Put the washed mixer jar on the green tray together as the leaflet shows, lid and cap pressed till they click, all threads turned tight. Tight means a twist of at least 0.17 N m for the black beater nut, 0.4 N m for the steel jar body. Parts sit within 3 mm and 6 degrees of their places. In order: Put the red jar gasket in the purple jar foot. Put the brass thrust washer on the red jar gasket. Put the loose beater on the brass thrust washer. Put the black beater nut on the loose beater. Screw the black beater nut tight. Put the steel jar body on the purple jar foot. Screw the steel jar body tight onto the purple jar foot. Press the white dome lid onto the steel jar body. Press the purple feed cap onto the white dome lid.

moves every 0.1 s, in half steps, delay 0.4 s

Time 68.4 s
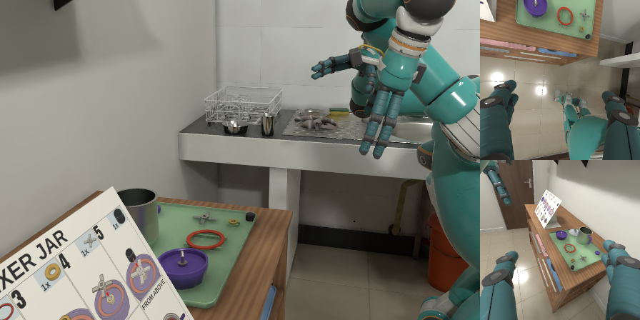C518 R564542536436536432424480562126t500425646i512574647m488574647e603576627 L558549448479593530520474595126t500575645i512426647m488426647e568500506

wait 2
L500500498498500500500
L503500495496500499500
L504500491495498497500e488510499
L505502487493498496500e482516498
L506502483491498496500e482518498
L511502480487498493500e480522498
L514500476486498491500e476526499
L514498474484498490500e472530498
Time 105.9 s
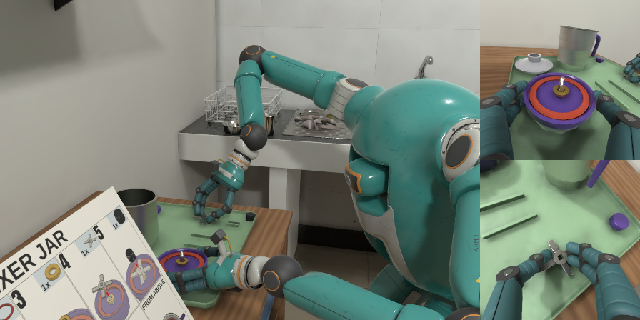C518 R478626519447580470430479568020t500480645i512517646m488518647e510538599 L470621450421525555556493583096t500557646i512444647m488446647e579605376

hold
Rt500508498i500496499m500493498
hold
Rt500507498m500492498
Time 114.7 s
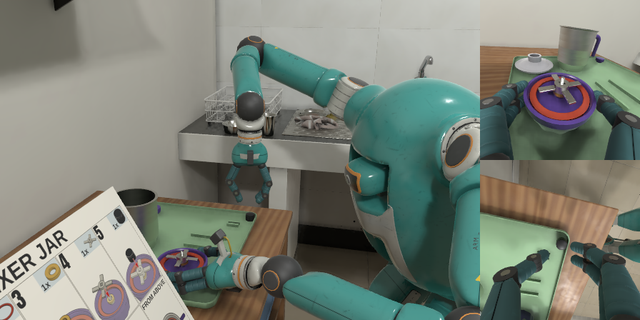C518 R506615522500600500600500504032t500475646i512524647m488524647e508531593 L470621450421525555556493583095t500558646i512444647m488446647e579605375

R503544496
R502548498
R500536498
R492520499
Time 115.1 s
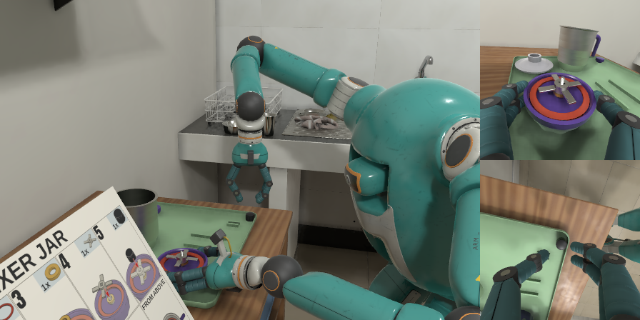C518 R506616522500600500600500504032t500475646i512524647m488524647e508532592 L470621450421525555556493583095t500558646i512444647m488446647e579605376

R484508500
R482502499e500494498
R480502499
R480500499
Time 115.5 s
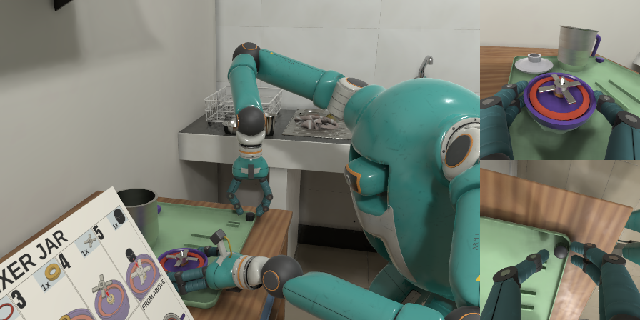C518 R506624522500600500600500504032t500475646i512524647m488524647e505536590 L470621450421525555556493583095t500558646i512444647m488446647e579605376

R478500501m500494499
R476500500m500491499
R478500499m500486498
R488504500m500481497
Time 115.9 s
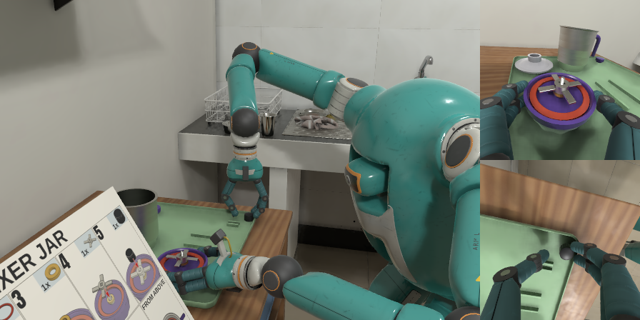C518 R503625522501600500600499504035t500475646i512524647m488530647e505535590 L470621450421525555556493583095t500558646i512444647m488446647e579605375

R496506499m500476496
R498510500m500473495
R496512501m500472494
Rm500471493
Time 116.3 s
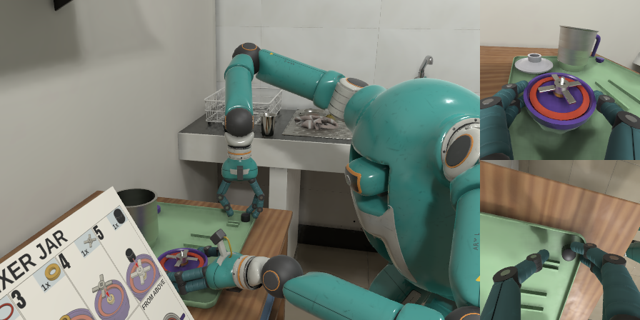C518 R500624521501600500600499504040t500475646i512524647m488539649e505536590 L470621450421525555556493583095t500558646i512444647m488446647e579605376

R490510500m500470493
Rm500469492
Rm500468492
R488508500m500466491
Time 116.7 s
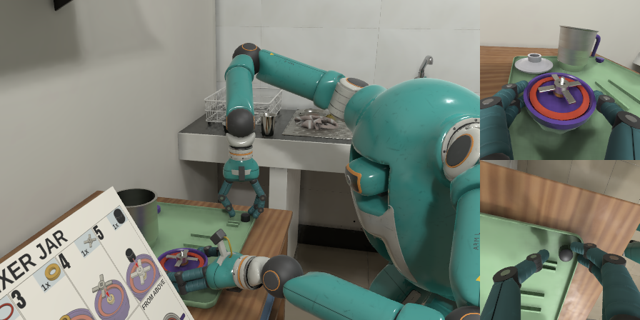C518 R502625521502600499600498504037t500475646i512524647m488534647e505536590 L470621450421525555556493583095t500558646i512444647m488446647e579605376

R498504502m500465490
R506502501m500464490
R506498501m500467489
R504494499501504506500
R499492494499514504500i500505502
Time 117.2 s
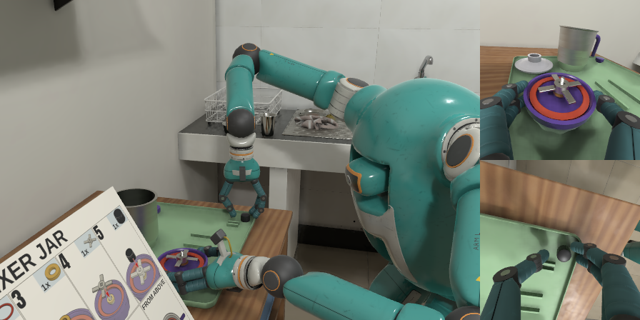C518 R503625522503600500600497504035t500475646i512524647m488529647e505536590 L470621450421525555556493583095t500558646i512444647m488446647e579605376

R495492491500526502500m500489495
R492498497500530500500t500502499i500501500m500508503
R490502500500528500500m500515506
R487504504500516500500m500518506
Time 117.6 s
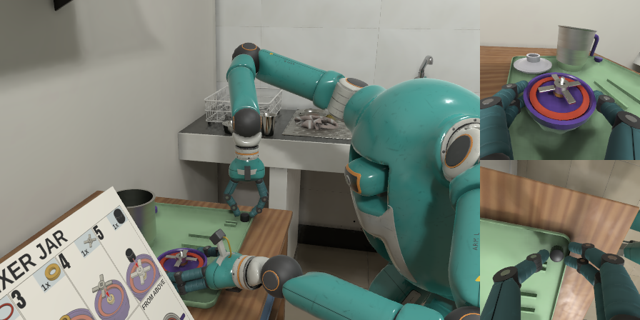C518 R505624522500600500600500502022t500474646i512522646m488506641e505536590 L470621450421525555555493583095t500558646i512444647m488446647e579605376

R487506504m500515504
R488508502
R488508502e499496494
R488506502e499498494
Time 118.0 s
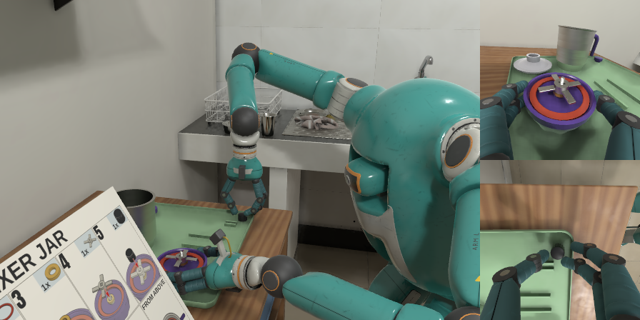C518 R503624521500600500598500482025t500475645i512524647m488511643e505536590 L470621450421525555555493583095t500558646i512444647m488446647e579605376

R490504500
R500504502
R506502499
hold
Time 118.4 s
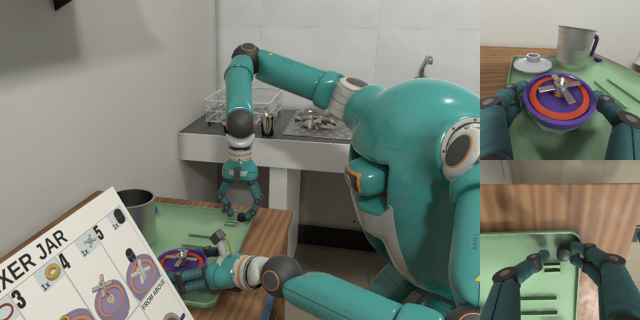C518 R500625522500600500598500481031t500475645i512524646m488523646e505536589 L470621450421525555555493583095t500558646i512444647m488446647e579605376

R504500499
hold
hold
hold
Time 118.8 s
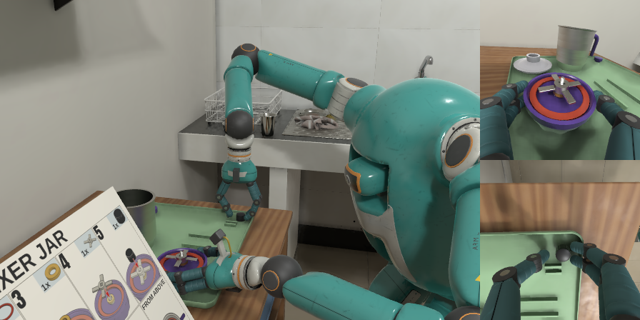C518 R500626522500600500598500481031t500475645i512524646m488523646e505536590 L470621450421525555555493583095t500558646i512444647m488446647e579605376

Rt500504500i500495500m500496500
hold
Rt500504500
Rt500504500i500495500m500496500
Rt500504500i500495500m500496500
Rt500504500
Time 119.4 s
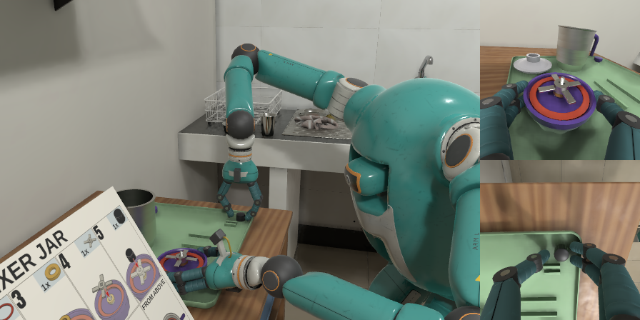C518 R500626521500600500598500481028t500477645i512522646m488522646e505536589 L470621450421525555556493583095t500558646i512444647m488446647e579605376

Rt500504500i500495500m500496500
Rt500499500i500499500m500496500
Rt500503499i500498499m500498500
Rt500508497i500494498m500496498
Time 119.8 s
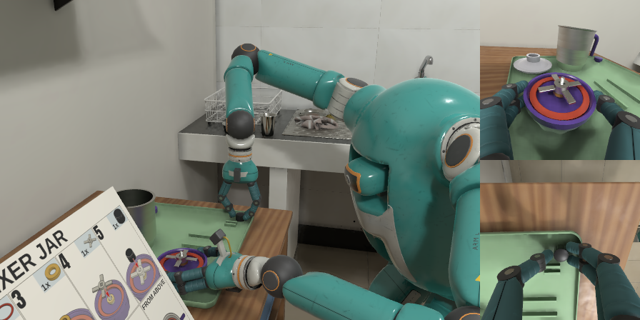C518 R500626521500600500598500481018t500481645i512517647m488517646e505536589 L470621450421525555556493583095t500558646i512444647m488446647e579605376

Rt500514495i500491497m500493497
Rt500511496i500492497
Rt500511496i500492497m500492497
hold
Ri500491497m500491497
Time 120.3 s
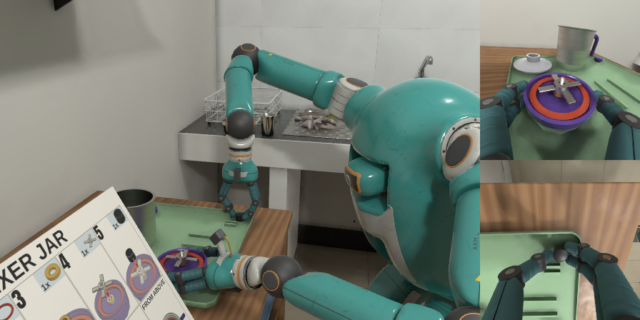C518 R500626521500600500598500481016t500482645i512515647m488516647e505536589 L470621450421525555556493583095t500558646i512444647m488446647e579605376

hold
Rt500511496
R499484496500492500500
R497456491500476500500m500491497
R489432476500450500500
R481422455500420500500
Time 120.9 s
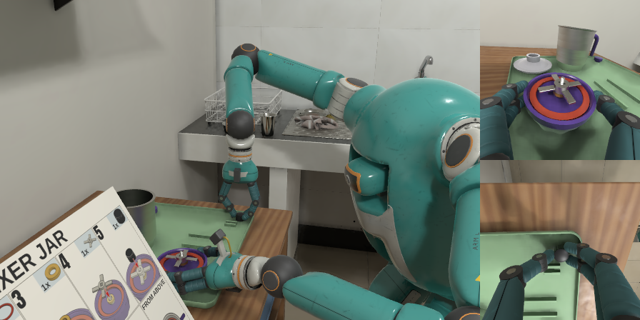C518 R500626521500600500598500481014t500484645i512514646m488516646e505536589 L470621450421525555556493583095t500558646i512444647m488446647e579605376

R472434431502400500500e482476443
R463458411502394500500e471488421
R458480401500394500500e467506408
R457494398500394500500e468522404
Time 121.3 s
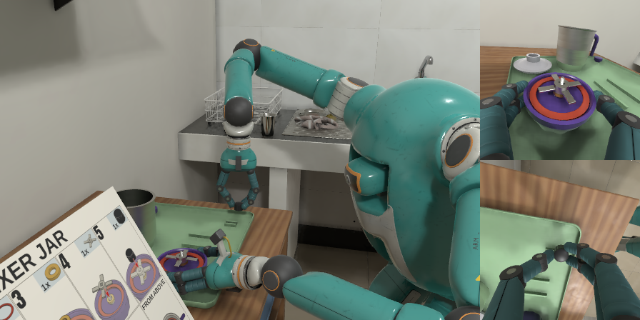C518 R499615518500600500600500509014t500484645i512514646m488516646e506533589 L470621450421525555555493583095t500558646i512444647m488446647e579605376

R457500398500394502500e472528403
R455500398498392502500e482526402
R455500398498392502500
R457502398500394502500
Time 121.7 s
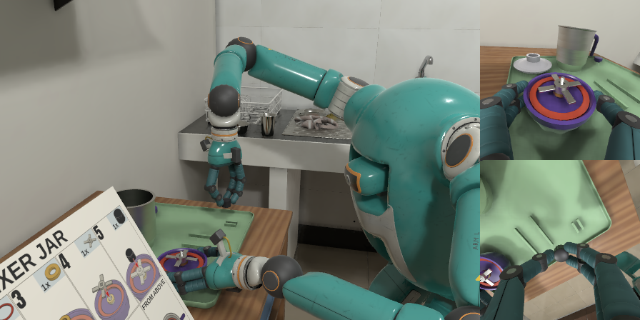C518 R490607498501600500563499578014t500484645i512514646m488516646e500531573 L470621450421525555556493583095t500558646i512444647m488446647e579605376

R456502400500396502500
R458502403500398502500
R465504422500416502500
R475510450498446502500
